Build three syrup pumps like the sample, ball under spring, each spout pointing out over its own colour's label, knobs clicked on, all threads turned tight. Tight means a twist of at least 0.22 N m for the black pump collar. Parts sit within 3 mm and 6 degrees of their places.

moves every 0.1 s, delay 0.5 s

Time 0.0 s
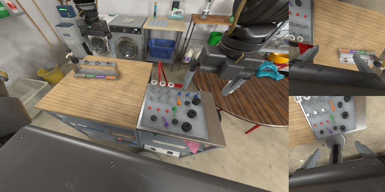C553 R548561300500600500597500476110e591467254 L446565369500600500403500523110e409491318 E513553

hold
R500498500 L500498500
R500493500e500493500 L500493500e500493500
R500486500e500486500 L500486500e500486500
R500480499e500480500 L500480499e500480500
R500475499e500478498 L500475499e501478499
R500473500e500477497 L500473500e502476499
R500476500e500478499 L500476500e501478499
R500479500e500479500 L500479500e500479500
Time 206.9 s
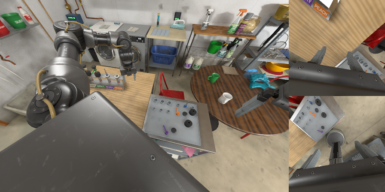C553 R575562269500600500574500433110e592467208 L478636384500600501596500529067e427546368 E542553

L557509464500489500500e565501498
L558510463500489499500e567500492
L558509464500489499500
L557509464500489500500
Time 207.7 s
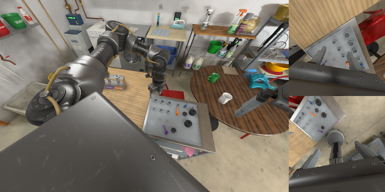C553 R575562269500600500574500433110e592467209 L526644353500600500582500558067e478550370 E542553

L552517467500490500500
L548520469500491499500
L543522474500491499500
L535523479500492499500
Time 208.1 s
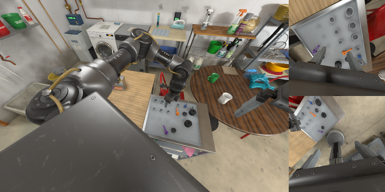C553 R575562269500600500574500433110e592467209 L551649338500600500571500570067e503556359 E542553

L527525484501493499500
L520527488501495499500
L512526493500497500500
L505522497
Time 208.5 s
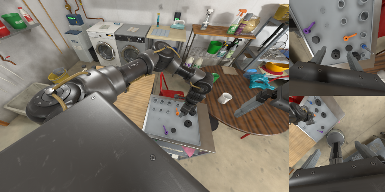C553 R575562269500600500574500433110e592467209 L572657325500600500560501580067e523564342 E542553

L501515500
L499508501
L500502501
hold
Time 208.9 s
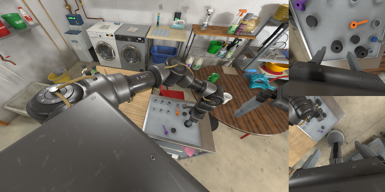C553 R575562269500600500574500433110e592467209 L583668318500600500553500585067e531573330 E542553

L500500500
hold
hold
hold
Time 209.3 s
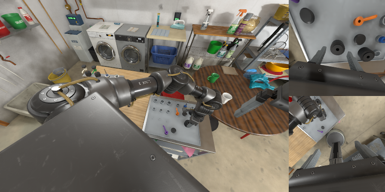C553 R575562269500600500574500433110e592467209 L584674318500600500552500585067e531576328 E542553

L500509501
L500517501
L500520500
L501516501
L500510500
hold
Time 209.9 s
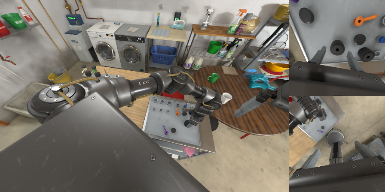C553 R575562269500600500574500433110e592467209 L584674318500600500552500585067e531576327 E542553

hold
L500499500500500500478
hold
hold
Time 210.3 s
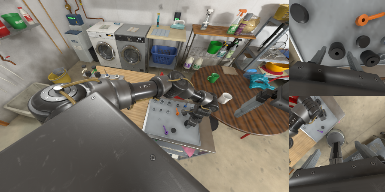C553 R575562269500600500574500433110e592467209 L584681318500600500552500585067e532581324 E542553

L500500500
hold
L500500500500500500493
L499500500500500500504
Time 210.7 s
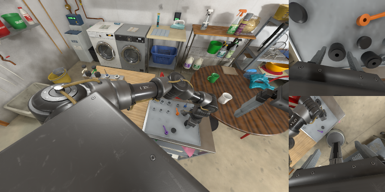C553 R575562269500600500574500433110e592467209 L584682318500600500552500585057e532581324 E542553

hold
L500500500
hold
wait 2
L498492501500499500500
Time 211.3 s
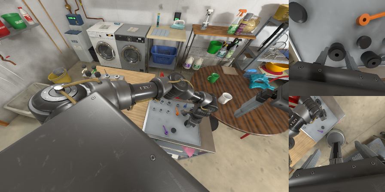C553 R575562269500600500574500433110e592467209 L584682318500600500552500585050e532581324 E542553

L495483503
L487475510500496500500e488480529
L477472515500494500500
L465470523500492500500
L457471529500491500500
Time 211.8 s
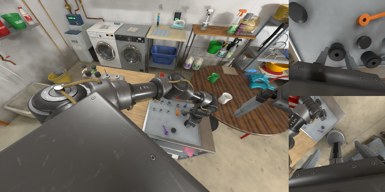C553 R575562269500600500574500433110e592467209 L584681318500600500552500585050e531581325 E542553

L451474534500490500500
L448477535499489500500e450482544
L447479536499489501500
L446480536500489501500
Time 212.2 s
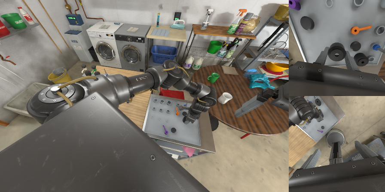C553 R575562269500600500574500433110e591467209 L575669324500600501545499589050e523572340 E542553

L446481536500489501500
L446481536500489500500e444476525
L446482536500489500500e444474520
L446482536500490500500e444478516
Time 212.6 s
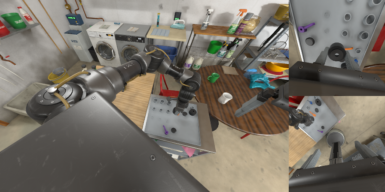C553 R575562269500600500574500433110e592467208 L554659338501600500531500595050e503564358 E542553

L447483535499490501500
L447482535499489501500
L447481536500489500500
L447481536500490500500
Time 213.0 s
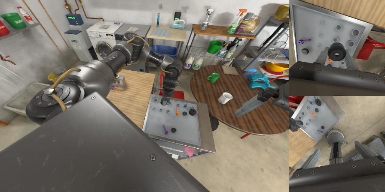C553 R575562269500600500574500433110e592467208 L531650354501600501516499599050e478556369 E542553

L447482536500490500500e447486495
L447482535500489501500e452482493
L447482535501489501500e456485490
L448482535501489501500e460490489
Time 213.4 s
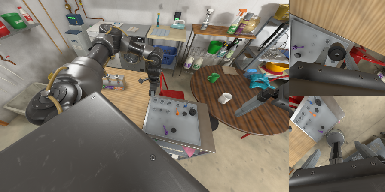C553 R575562269500600500574500433110e592467208 L509643369500600500500500600050e453550373 E542553

L447482535500489500500e463496488
L448481536500490500500e466496488
L446482536500490501500e473496489
L447482536500489501500e481492491
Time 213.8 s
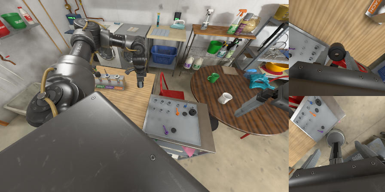C553 R575562269500600500574500433110e592467208 L487636384500600500485500599050e432544370 E542553

L448482536501489501500e487490493
L448482536501489501500
L447484537501490501500
L447487536500490501500
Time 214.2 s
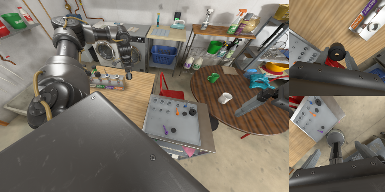C553 R575562269500600500574500433110e592467208 L464628399501600499470501595050e418542365 E542553

L451492534501490501500
L457497531501491501500
L466504525501493501500
L476510518500495501500
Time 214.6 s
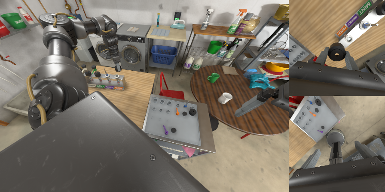C553 R575562269500600500574500433110e592467208 L442621414501600500455501589050e413540363 E542553

L487515511
L495516506e507509504
L498512502e497503500
L499506499501500500500e495503499
